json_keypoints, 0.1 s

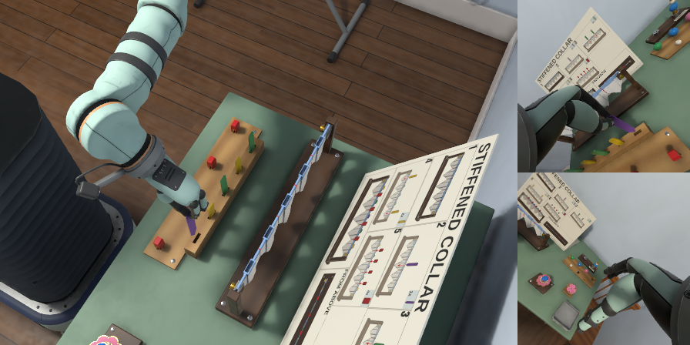R 468 -287 383, 0 0 -100, 100 0 0, 81, tips 13 -10 103, 18 89 104, 3 90 105. L 569 51 139, 8 0 -100, -99 -11 -8, 0, tips 13 -34 104, 14 -45 105, 5 -37 56. Camera 819 -183 904, -22 40 -89, 88 48 0
{"right": {"points": [468.8, -287.5, 502.7, 418.1, -287.3, 382.9, 518.7, -287.3, 382.6], "thumb": [12.6, -10.3, 103.3], "index": [17.8, 89.0, 104.3], "middle": [3.4, 89.6, 105.3]}, "left": {"points": [559.8, 51.2, 258.9, 559.0, 49.9, 138.5, 578.8, 52.2, 140.0], "thumb": [12.8, -34.3, 103.9], "index": [13.8, -44.7, 105.1], "middle": [5.1, -36.6, 55.8]}}

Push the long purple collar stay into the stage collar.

{"right": {"points": [468.4, -287.6, 502.9, 417.7, -287.3, 383.1, 518.3, -287.4, 382.8]}, "left": {"points": [562.1, 53.7, 261.7, 561.1, 52.5, 141.3, 581.4, 54.8, 142.9], "thumb": [13.8, -41.5, 101.9], "index": [15.6, -37.5, 103.0], "middle": [5.1, -36.6, 54.0]}}
